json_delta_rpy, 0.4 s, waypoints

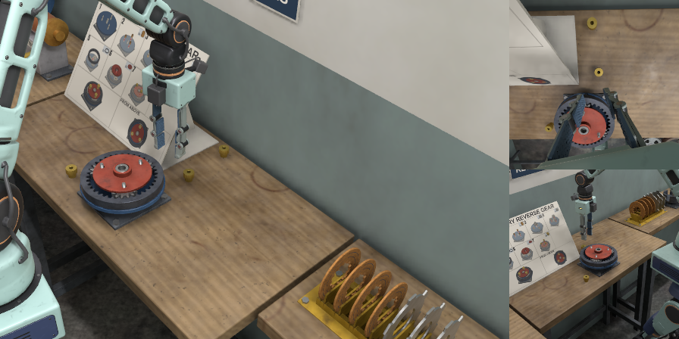R 467 228 120, -1 0 -100, 40 -92 0, 44. Base. Camera -28 -714 934, 48 61 -64, 82 -57 7

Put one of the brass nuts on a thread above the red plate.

{"arm": {"position": {"x": 43.1, "y": -5.6, "z": -41.5}, "rotation": {"roll": 0.0, "pitch": -0.6, "yaw": -4.0}}}
